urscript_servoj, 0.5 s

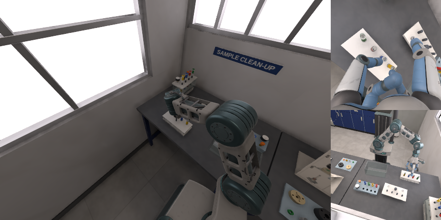R joints -15 -69 28 93 39 48 140, 421 445 144, 42 1 -91, 3 -100 0, 30, tips 0 -24 157, 94 0 158, 0 25 158, 24 0 98. Torso joints 585. Base. Camera -3 216 733, 49 44 -76, 67 -74 0
servoj([-0.2660, -1.1968, 0.4934, 1.6217, 0.6819, 0.8416, 2.4478])
rq_move(207)
set_thumb([0.000, -0.024, 0.157])
set_index([0.094, 0.000, 0.158])
set_middle([0.000, 0.025, 0.158])
set_ring([0.024, 0.000, 0.098])
set_torso([0.585])
set_base([0.000, 0.000, 0.0000])

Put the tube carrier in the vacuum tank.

servoj([-0.2753, -0.9549, 0.6113, 1.3248, 0.2294, 1.1646, 2.6205])
rq_move(208)
set_index([0.093, 0.000, 0.157])
set_ring([0.023, 0.000, 0.098])
set_base([0.000, 0.000, -0.0002])
